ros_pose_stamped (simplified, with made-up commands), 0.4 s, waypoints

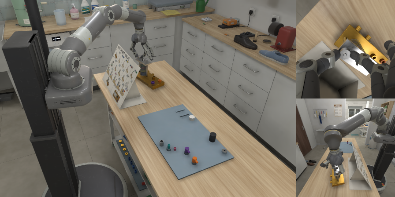R 488 619 174, 0 0 -100, 90 -44 0, 21, tips 0 -24 175, 30 95 176, 0 20 177, -30 103 174. Base. Camera 268 -1061 936, 14 81 -57, 99 -17 0
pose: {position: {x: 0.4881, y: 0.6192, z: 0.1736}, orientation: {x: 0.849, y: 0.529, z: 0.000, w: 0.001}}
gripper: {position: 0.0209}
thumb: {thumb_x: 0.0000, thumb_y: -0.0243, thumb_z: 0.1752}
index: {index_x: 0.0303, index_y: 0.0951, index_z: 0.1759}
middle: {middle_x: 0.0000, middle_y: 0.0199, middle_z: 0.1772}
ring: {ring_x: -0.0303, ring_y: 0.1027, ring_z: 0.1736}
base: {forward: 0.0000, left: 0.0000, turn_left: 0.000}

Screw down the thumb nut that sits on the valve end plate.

pose: {position: {x: 0.4881, y: 0.6197, z: 0.1800}, orientation: {x: 0.850, y: 0.527, z: 0.000, w: 0.000}}
gripper: {position: 0.0252}
thumb: {thumb_x: 0.0000, thumb_y: -0.0271, thumb_z: 0.1753}
index: {index_x: 0.0303, index_y: 0.0962, index_z: 0.1759}
middle: {middle_x: 0.0000, middle_y: 0.0224, middle_z: 0.1773}
ring: {ring_x: -0.0303, ring_y: 0.1027, ring_z: 0.1745}
